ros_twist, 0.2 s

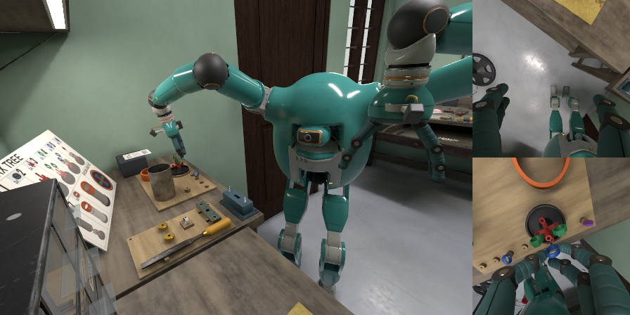R 254 -526 98, -20 7 -98, -78 -62 11, 8, tips 0 -15 145, 12 19 147, -12 2 145. L 481 160 216, 0 0 -100, 0 -100 0, 126, tips 0 75 145, 12 -74 147, -12 -74 147. Base. Camera 939 65 415, -83 -40 -38, -41 91 -8

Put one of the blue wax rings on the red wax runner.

right_twist: {linear: {x: -0.001, y: -0.005, z: -0.013}, angular: {x: 0.01, y: -0.01, z: 0.22}}
right_gripper: {position: 0.000}
right_thumb: {thumb_x: 0.000, thumb_y: 0.000, thumb_z: 0.000}
right_index: {index_x: 0.000, index_y: 0.000, index_z: 0.000}
right_middle: {middle_x: 0.000, middle_y: 0.000, middle_z: 0.000}
left_twist: {linear: {x: 0.000, y: 0.000, z: 0.000}, angular: {x: 0.00, y: 0.00, z: 0.00}}
left_gripper: {position: 0.126}
left_thumb: {thumb_x: 0.000, thumb_y: 0.000, thumb_z: 0.000}
left_index: {index_x: 0.000, index_y: 0.000, index_z: 0.000}
left_middle: {middle_x: 0.000, middle_y: 0.000, middle_z: 0.000}
cmd_vel: {linear: {x: 0.000, y: 0.000}, angular: {z: 0.00}}
